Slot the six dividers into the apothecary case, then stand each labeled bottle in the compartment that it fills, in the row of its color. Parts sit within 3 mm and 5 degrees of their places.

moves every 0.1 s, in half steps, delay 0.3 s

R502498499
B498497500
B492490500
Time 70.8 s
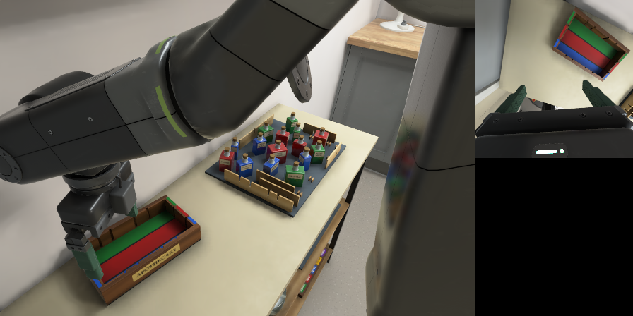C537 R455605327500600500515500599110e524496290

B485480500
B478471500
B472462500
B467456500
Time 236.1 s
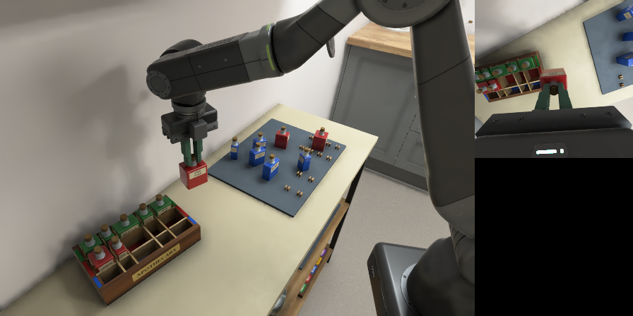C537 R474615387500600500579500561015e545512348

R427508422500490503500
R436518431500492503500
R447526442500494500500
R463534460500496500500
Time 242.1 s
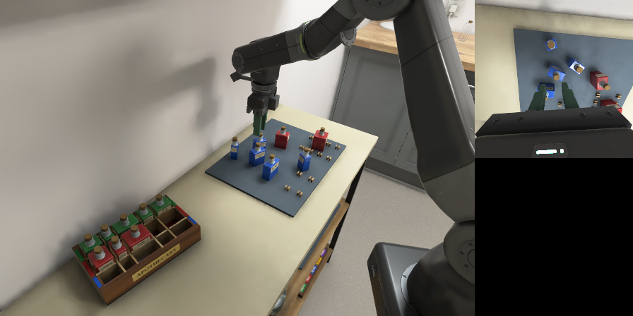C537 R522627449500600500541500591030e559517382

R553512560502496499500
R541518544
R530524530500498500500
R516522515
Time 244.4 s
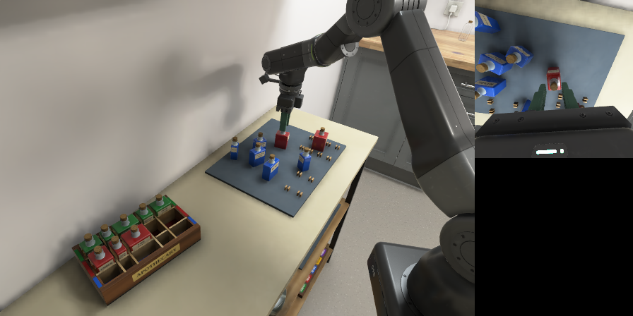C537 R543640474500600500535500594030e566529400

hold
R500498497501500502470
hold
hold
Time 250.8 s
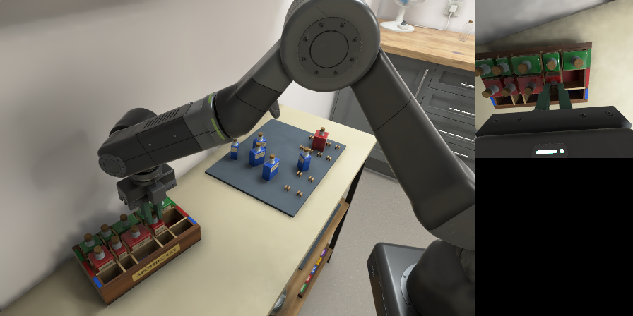C537 R457641369500600500571500571014e526527341

hold
hold
hold
R503482500
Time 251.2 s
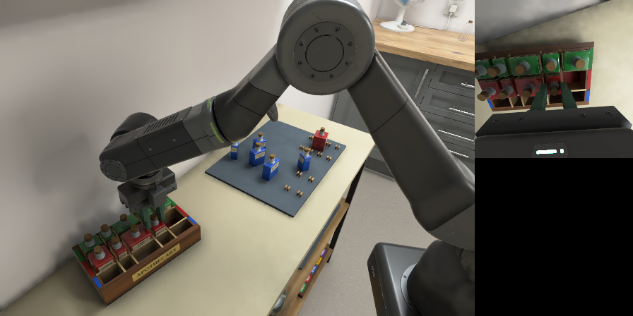C537 R457642369500600500571500571025e526528341

R506464505
R520452517
R540450533500498500500
R559454548500496500500
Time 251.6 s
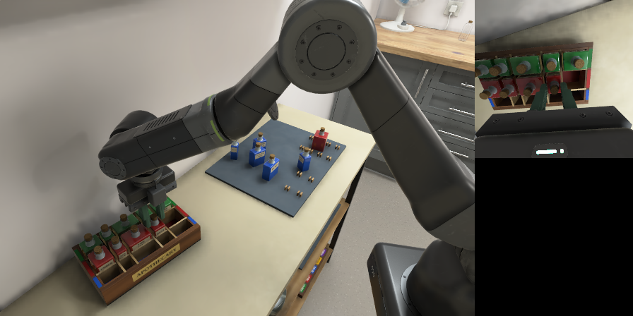C537 R457640370500600500571500571025e526527341

R573466560500496500505
R579478568500494500500
R582486569500494500500
R582492569500494497500
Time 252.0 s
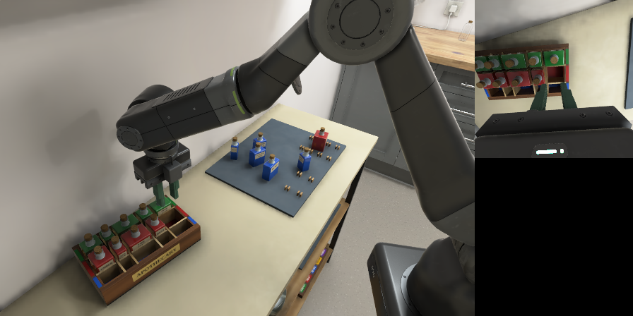C537 R467630378499600500569500572025e534520344

R582494569502492499500
R582496569500492500500
R584498569500492500500
R583498570502492499500
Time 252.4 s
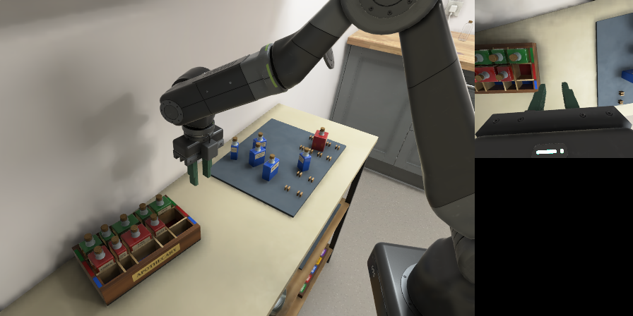C537 R484628393500600500566500575030e544513351

R582498569502492499500
R580498567502492499500
R582498569502492499500
R582498569500490500500
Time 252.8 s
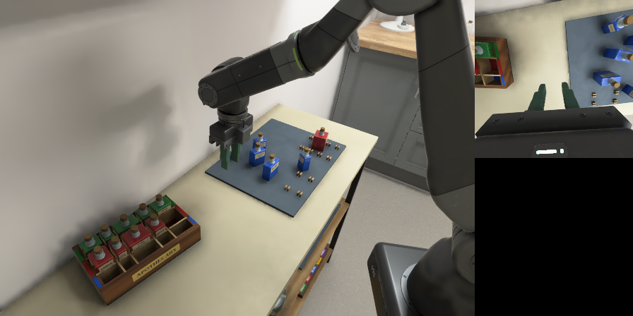C537 R502628409499600500561500579030e552510359

R582498569500490500500
R582498569502492499500
R580496567502492499500
R580498567502492499500
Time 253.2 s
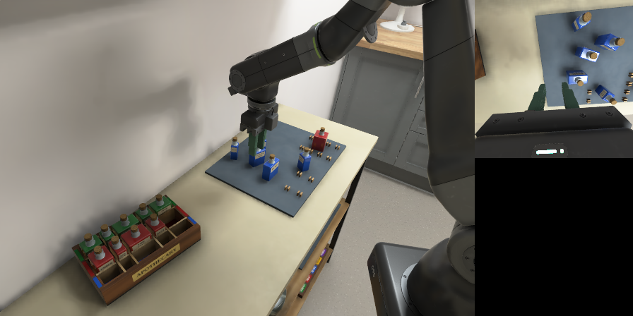C537 R521627426499600500555501584030e562509368

R583498568502492499500
R583498568500492500500
R580498567500492500500
R580498567502492499500
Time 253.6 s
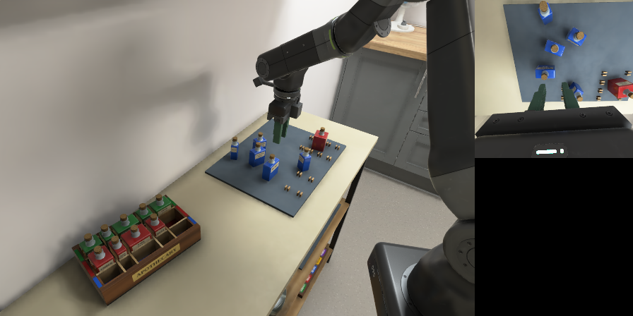C537 R537627440500600500550500587030e567509374

R582500569502494499500
R580504567500494500500
R579508566500494500500
R572510559502496499500
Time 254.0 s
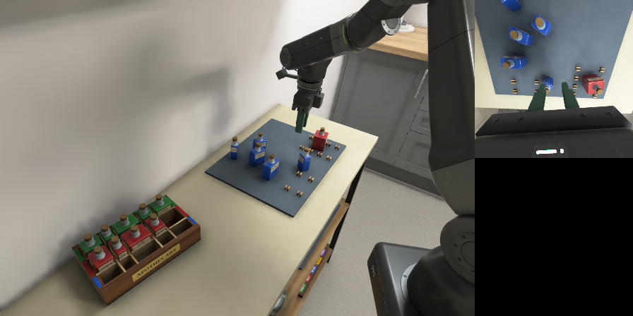C537 R554627455500600500545500590030e574512383

R561514552502496499500
R547518540
R533524528
R517522512
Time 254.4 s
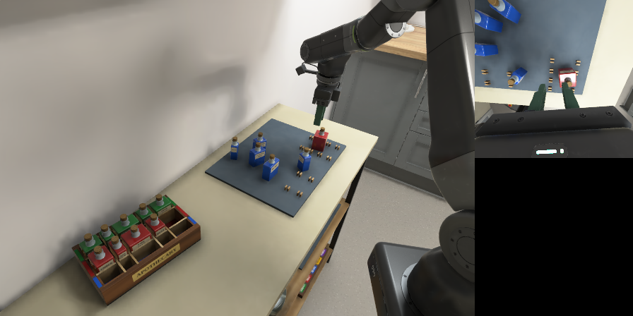C537 R572630470500600500541500591030e582518395

R505516504
R502508499
R500502497
hold
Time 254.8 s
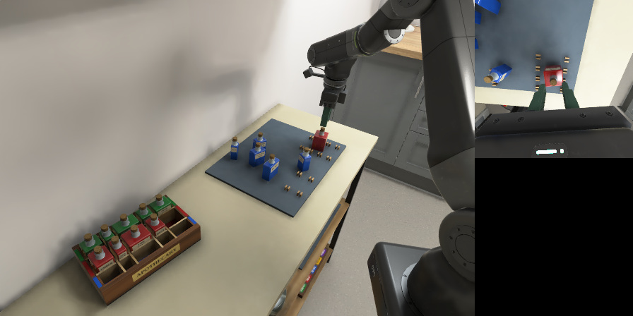C537 R576635475500600500540500591030e583521400

hold
hold
hold
R498498497
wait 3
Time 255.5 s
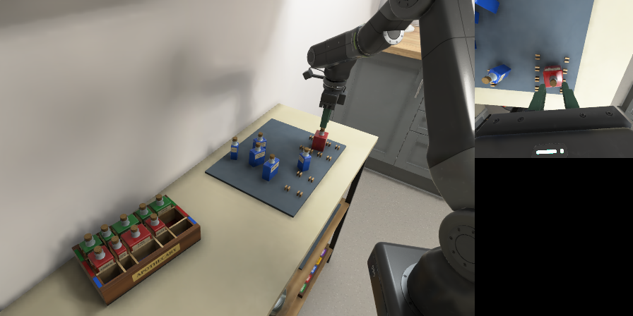C537 R576635474500600500540500591030e583521400

R500510497
R500524497
R500532497
R500530497
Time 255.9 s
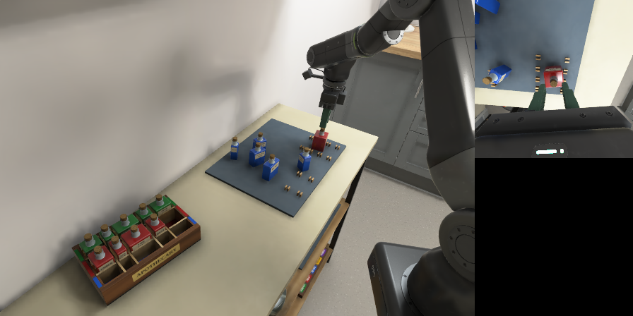C537 R576635474500600500540500591030e583521400

R500522497
R500514497
hold
hold
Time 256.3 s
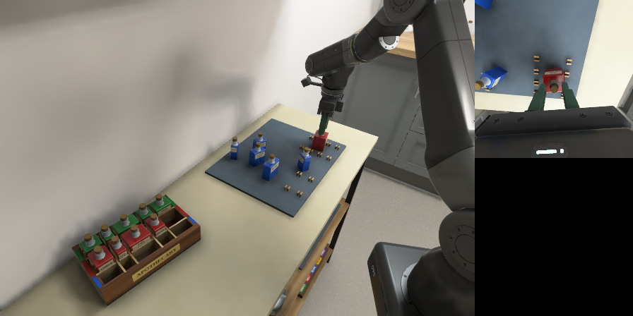C537 R576642474500600500540500591030e582525403

R500498500500500500469
hold
hold
hold
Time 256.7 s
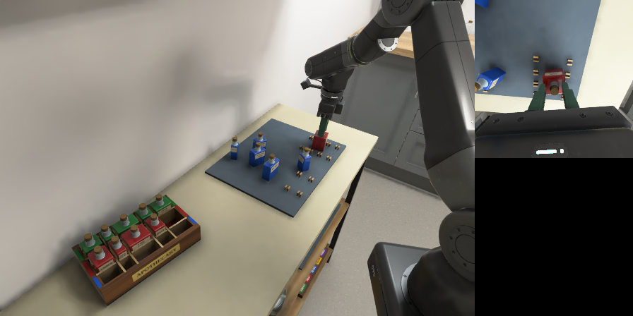C537 R576643474500600500540500591030e582525403

hold
hold
hold
hold
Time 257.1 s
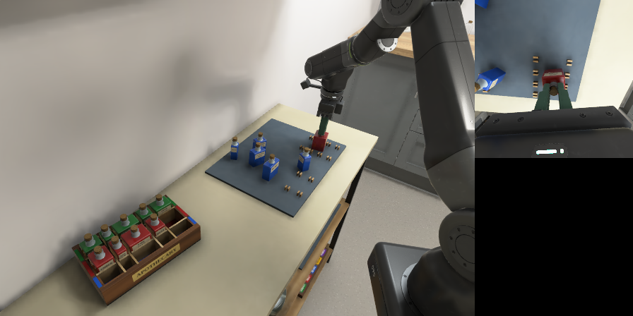C537 R576643474500600500540500591015e582525403

R500482497
R499464496
R494440492
R486424485
R467422470500502500500
R447432452500504500500
R433448440500504500500
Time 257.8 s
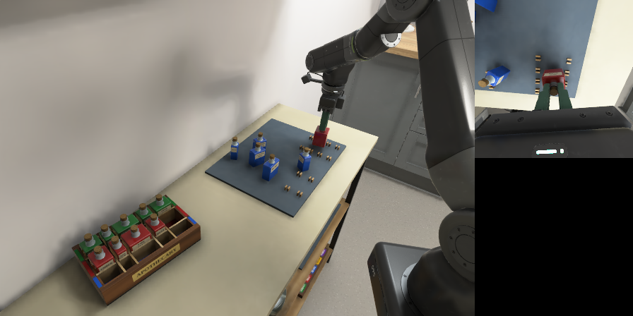C537 R575636474500600500540500591015e583522400

R426460435500506500500
R423472430500506500500
R422480429500506500500
R422488429500508500500
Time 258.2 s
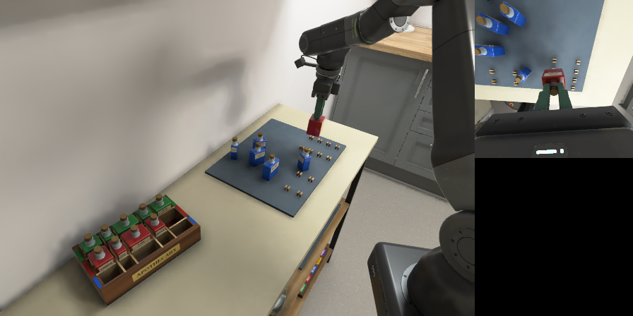C537 R565622464500600500542500591015e580513388

R420492430498508501500
R420492430500508503500
R422492429501510502500
R422492429500510500500
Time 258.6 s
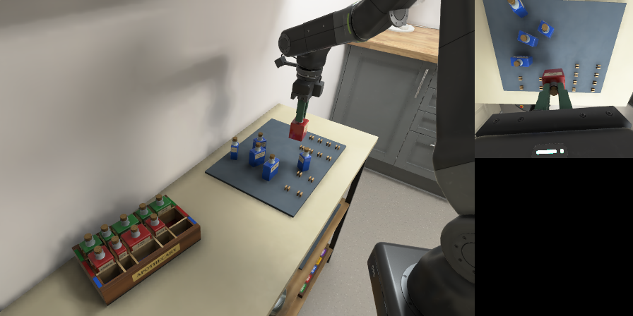C537 R548618450501600500547499588015e575508377

R420492427498508501500
R422492429498508501500
R422492429500510500500
R420492430500510500500
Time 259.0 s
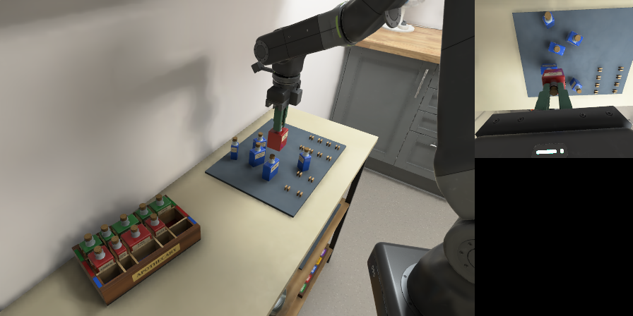C537 R530617434500600501553499585015e569506368

R420494430498508501500
R422494429498508501500
R422492429501510502500
R422492429501510502500
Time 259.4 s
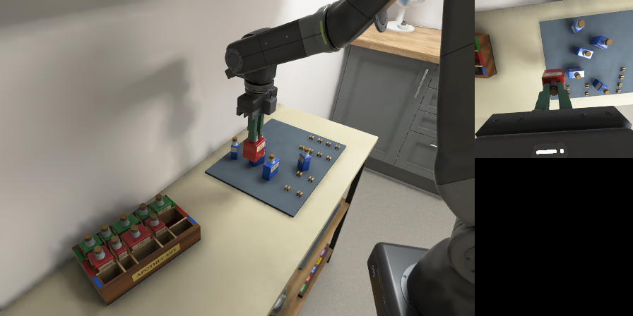C537 R510615417500600500560499580015e561506359

R422494429498508501500
R422496429498506501500
R422500429500506500500
R423506430500506500500
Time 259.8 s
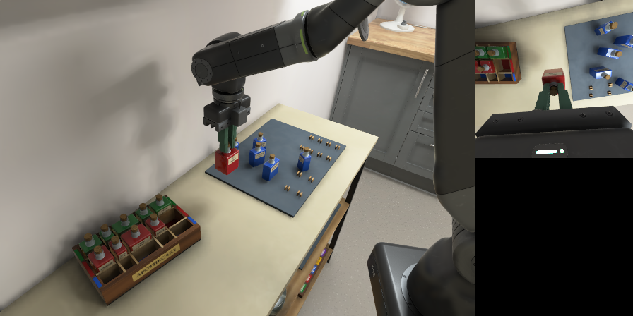C537 R493614402500600501565500576015e554508353

R425514434498506501500
R436522441500506503500
R447530450
R465536466500502500500
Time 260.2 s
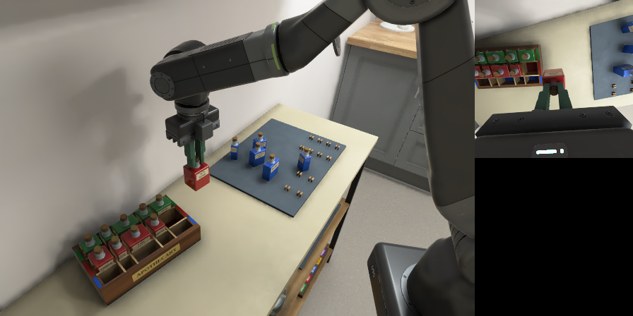C537 R477615389501600500568499573015e547511348

R481538482
R492530493
R500520497
hold
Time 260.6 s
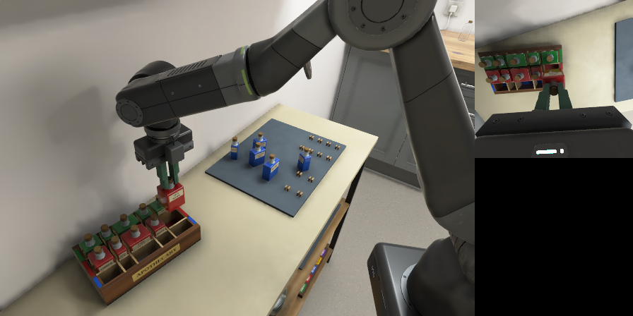C537 R465622378500600500571500571015e538517344

hold
hold
hold
hold
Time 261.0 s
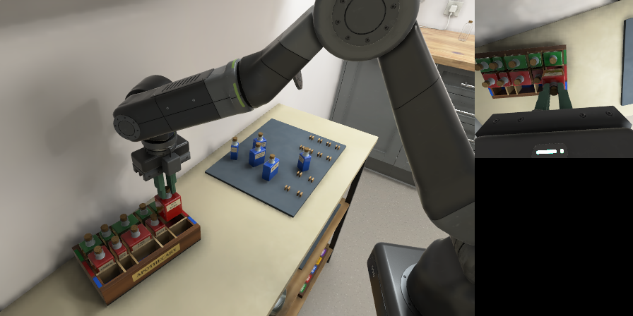C537 R464627377500600500571500571015e535519344

R503498500
hold
R503498500
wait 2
R503512500
R503528500
R502542499
R502546499
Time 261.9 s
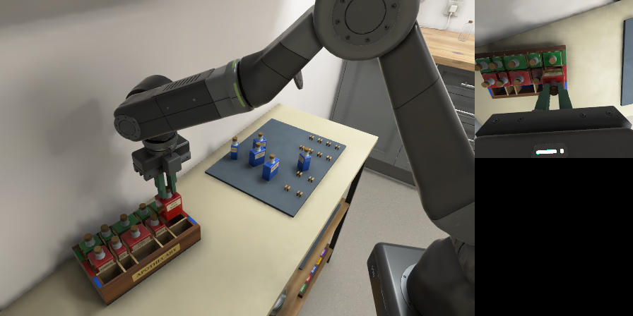C537 R464627377500600500571500571015e535519344

R502542499
R503536500
R502524499
R502516499500500500511
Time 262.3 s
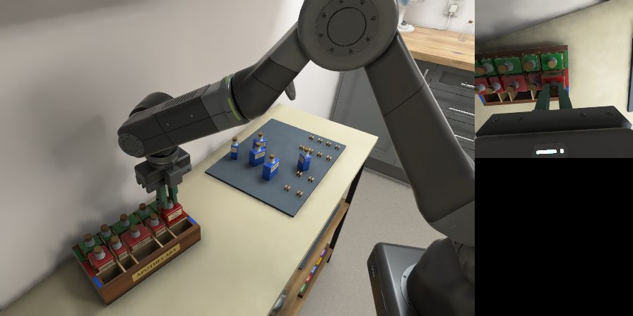C537 R464637378500600500571500571015e532522345

R502506499
hold
hold
hold
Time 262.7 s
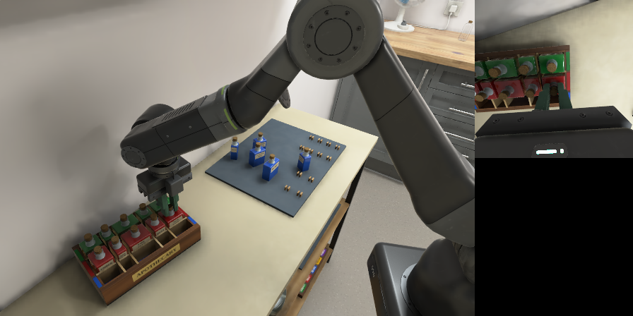C537 R464642378500600500571500571025e529525346

hold
R503482500
R505464504
R517450522
R532448543500502500500
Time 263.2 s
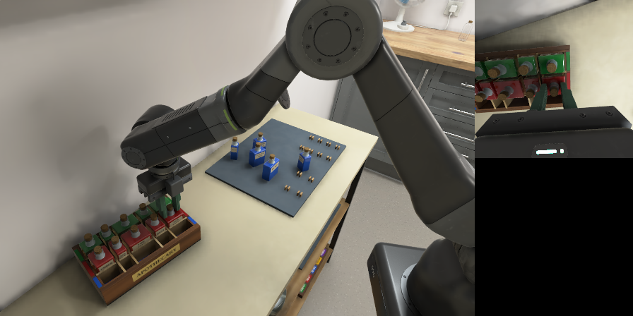C537 R464642378500600500571500571026e529525346

R546456565500506500500
R556468578500508500504
R562478586500508500500
R563484588500510500500
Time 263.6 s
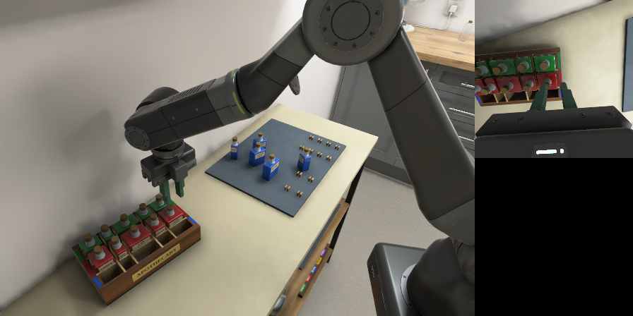C537 R468633383500600500571500570026e535520348

R563492588500510500500
R563496588502510499500
R563496588502512499500
R563496588500512500500
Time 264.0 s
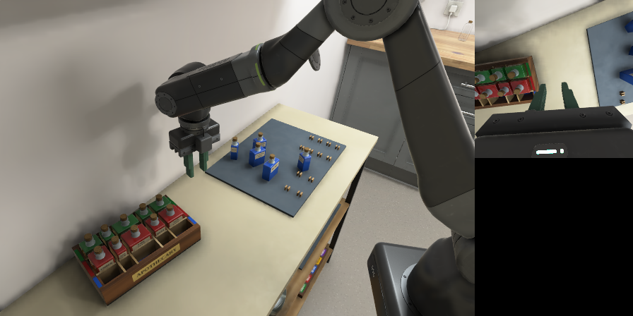C537 R482628403500600500576501565030e544516359

R563498588500512500500
R562498589502512499500
R562498589502512499500
R563500588502512499500
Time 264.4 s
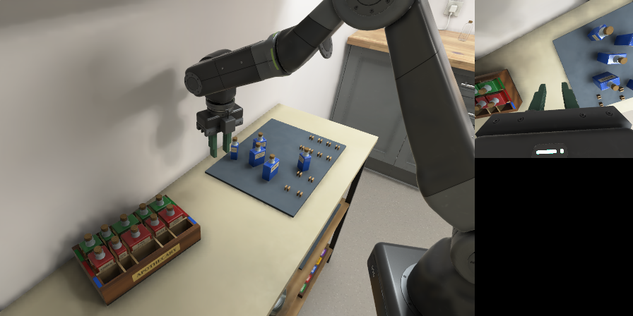C537 R494627420500600499581501559030e548516366

R562502586501510502500
R561506584501508502500
R556510578502508499500
R548514567502506499500
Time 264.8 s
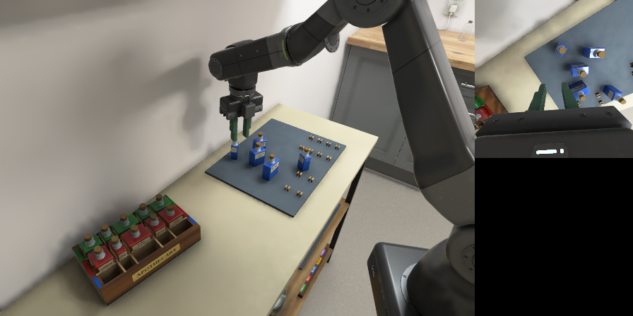C537 R507627440500600500586500551030e553519377

R537520550
R528522534500502500500
R516520518
R506516505
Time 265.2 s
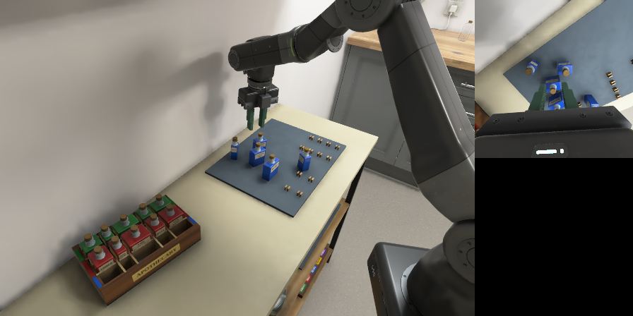C537 R519630458500600500589500546030e556524388

R502508499
hold
hold
hold
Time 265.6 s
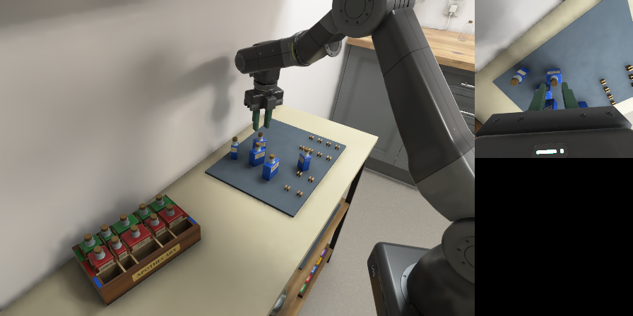C537 R523635463500600499589500546030e557527392

hold
R500498497
hold
R502498496
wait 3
R500510497
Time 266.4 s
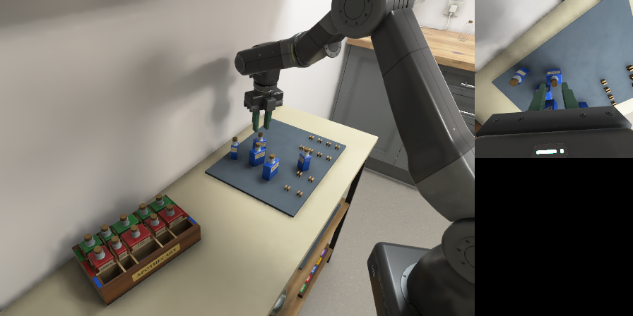C537 R523635463500600500589500546030e557527392

R503522498500498500500
R503530498
R503530498501498502500
R500522497
R502512499
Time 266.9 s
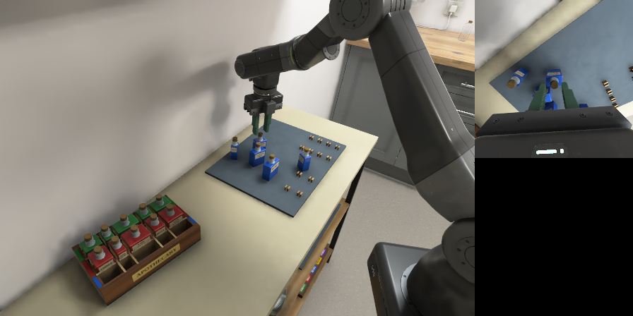C537 R523638463500600500589500546030e556528393

R502504499
hold
hold
R500498497500500500470
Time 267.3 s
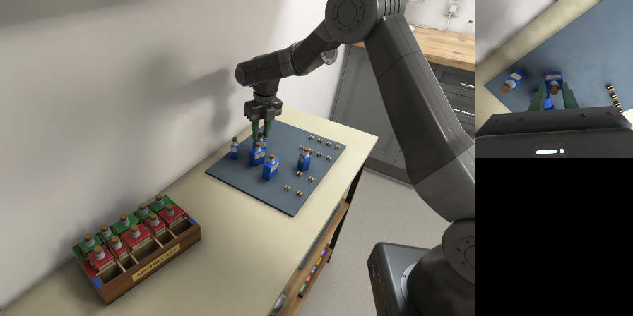C537 R523643463499600500588500547030e555530394

hold
hold
hold
hold
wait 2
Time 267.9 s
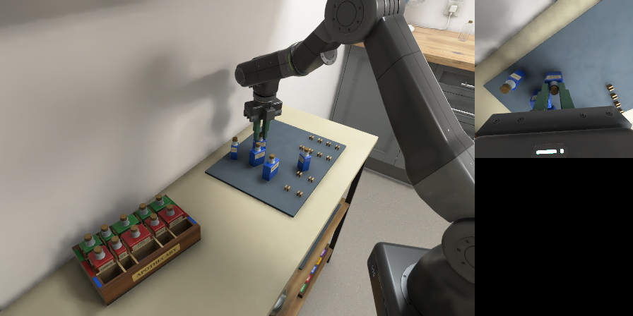C537 R523643462500600500588500547015e555531394

hold
R502482499
R500462497
R498438491
R490424480
R474420459502498499500
R462430439
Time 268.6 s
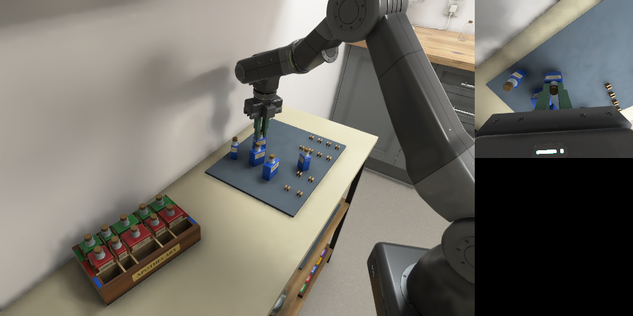C537 R523640463499600500588500547014e556529393

R451446422500496500500
R446460415498494501500
R444472412498494501500
R444480409500494500500
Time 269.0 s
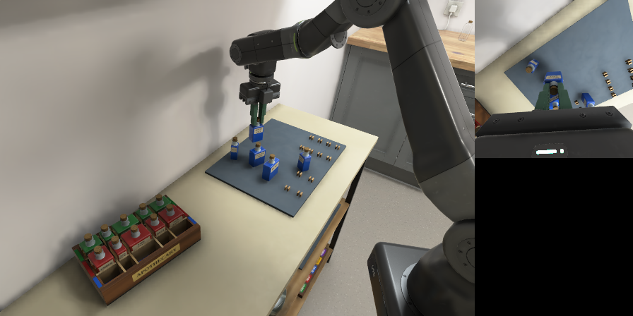C537 R516623452500600501588500548014e557518380

R443484408500494500500
R442486409500494500500
R443490410500494500500
R442492409498492501500
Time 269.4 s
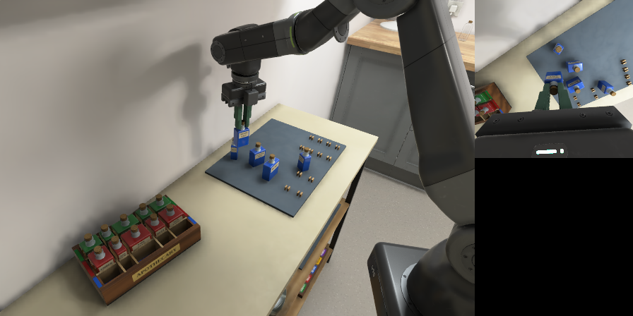C537 R505618436500600501586500552014e555514371

R442490409498492501500
R442490409500492500500
R443490408500492500500
R443490408498492501500
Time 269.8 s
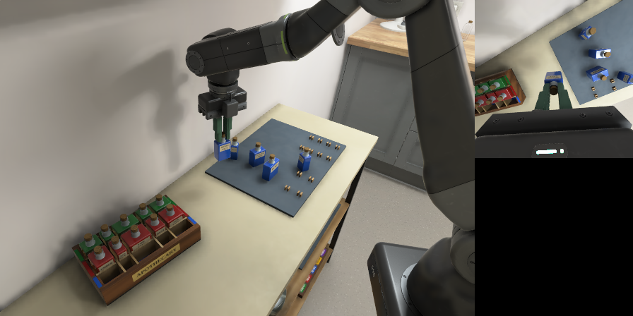C537 R492616416500600501583500556014e551512361

R443490410498492501500
R443490410500492500500
R442490409500494500500
R442492409498494501500
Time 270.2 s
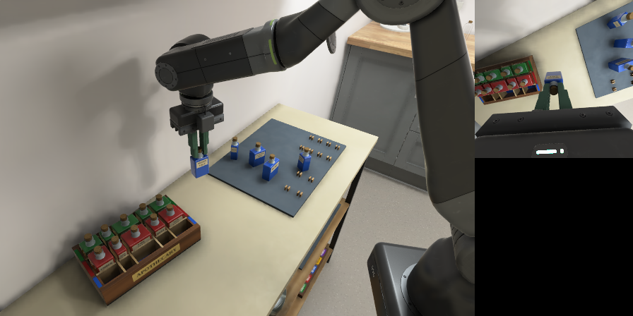C537 R479614396500600500580500561014e547511351

R443492410498492501500
R443494410500492500500
R443496410500494500500
R443502410498494501500
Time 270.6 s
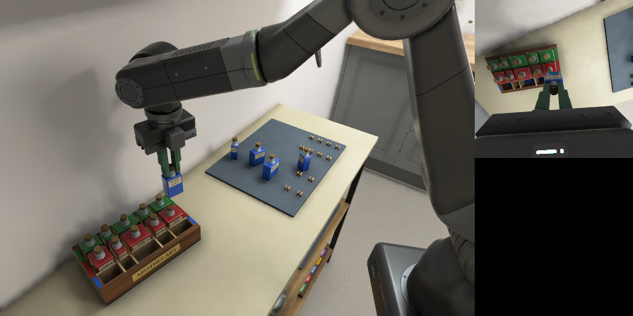C537 R464612374500600500576500565014e540514340

R444510412498494501500
R446518415
R453530428500498500500
R464542442
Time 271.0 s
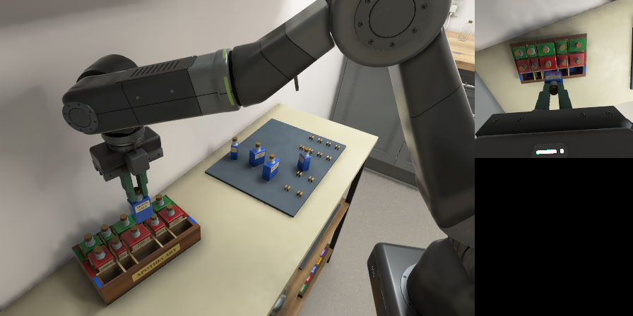C537 R453612357500600500573500569014e535517334

R478546464500498503500
R490542483
R498532494
R500520497
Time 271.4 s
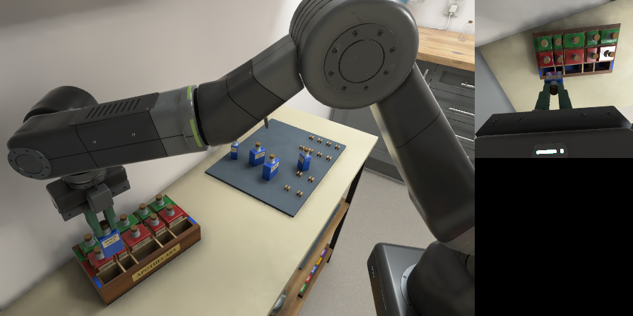C537 R442619341501600500571499570014e527525326

R502508499
hold
hold
hold
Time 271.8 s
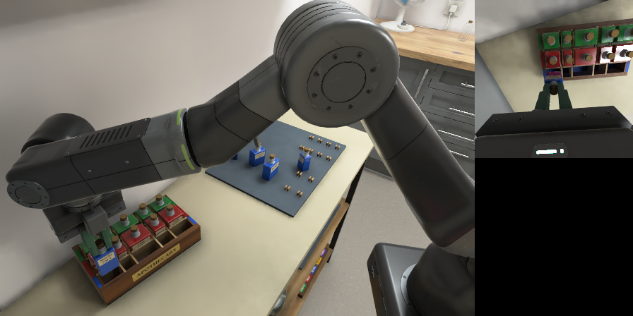C537 R441626339500600500571500571014e524529325

hold
R501498502
R502498503
hold
R502498503
hold
R503498500
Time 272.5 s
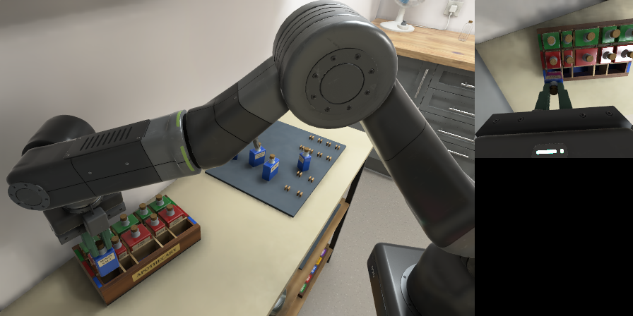C537 R441627339500600500571500571014e524529325

R503500500
R503512500500496500500
R503528500
R502542499500498500500
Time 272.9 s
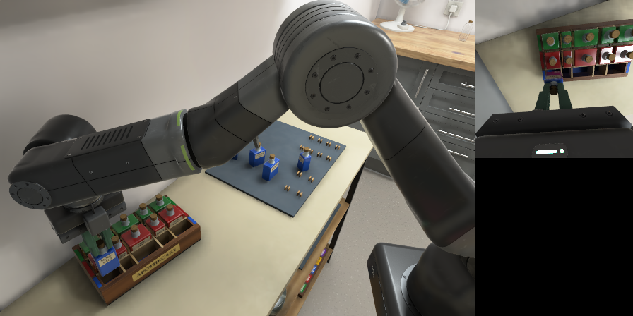C537 R441627339500600500571500571014e524529325

R502546499
R503542500
R503536500
R503524500
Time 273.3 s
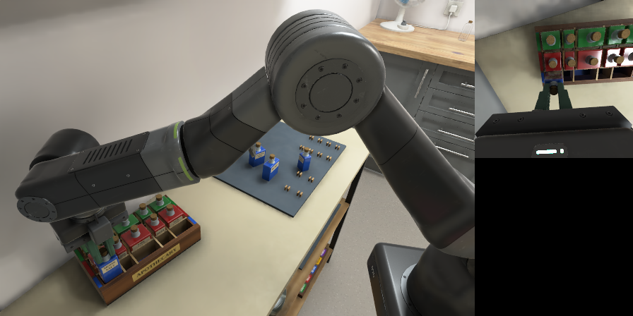C537 R441634339500600500569500572014e522531325

R503516500500500500512
hold
hold
hold
